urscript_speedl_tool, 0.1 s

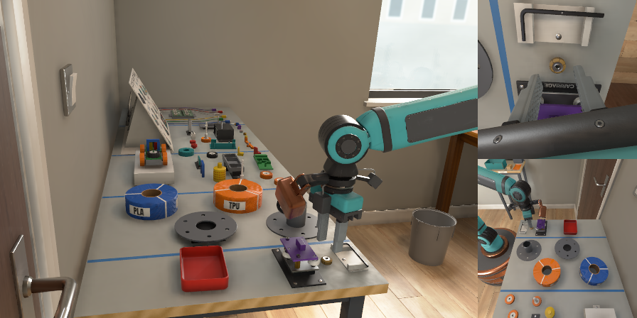R 209 440 771, 0 100 1, 47 1 -88, 40. Base. Camera 494, 1 32 95, 100 -4 0

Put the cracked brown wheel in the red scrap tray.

speedl(in_tool([0.001, 0.000, -0.004, 0.00, 0.00, 0.00]), a=5)
rq_move(162)
set_base([0.000, 0.000, 0.00])
